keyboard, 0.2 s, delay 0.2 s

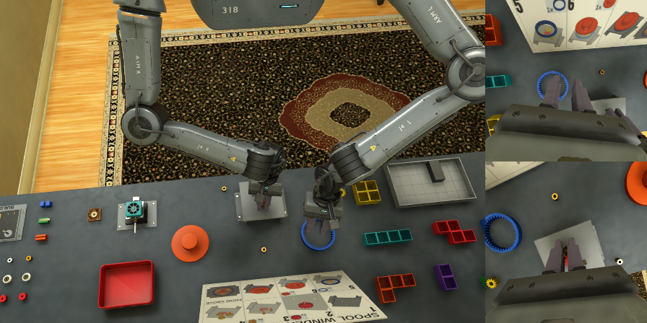R 78 1055 389, -2 94 -33, -100 0 7, 12. L 217 994 296, -5 93 -36, -99 0 16, 26. Base. Camera 1942, 1 89 45, 100 -1 0

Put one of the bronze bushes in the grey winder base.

R> d1 f2 s1 x6
